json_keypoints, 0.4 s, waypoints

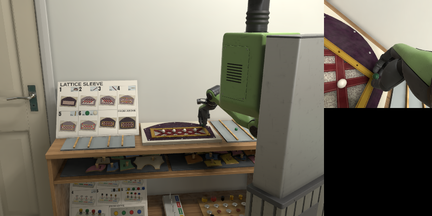R 554 -293 47, 3 -2 -100, 91 -41 4, 16, tips 15 31 124, 23 62 125, 6 62 126, -10 40 66. Base. Camera -500 738 548, 78 -56 -27, -58 -81 0
{"arm": {"points": [550.9, -290.5, 166.6, 538.0, -285.7, 46.1, 570.9, -300.6, 47.4], "thumb": [15.1, 31.0, 124.4], "index": [23.3, 62.0, 125.0], "middle": [6.2, 62.4, 125.5], "ring": [-10.1, 40.1, 65.7]}, "base": [0.0, 0.0, 0.000]}

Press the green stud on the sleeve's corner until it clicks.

{"arm": {"points": [552.5, -290.9, 164.0, 539.1, -285.9, 43.4, 572.4, -301.0, 44.7], "thumb": [15.1, 30.6, 124.4], "index": [23.4, 61.5, 125.2], "middle": [6.2, 62.2, 125.7], "ring": [-10.1, 40.5, 65.2]}}
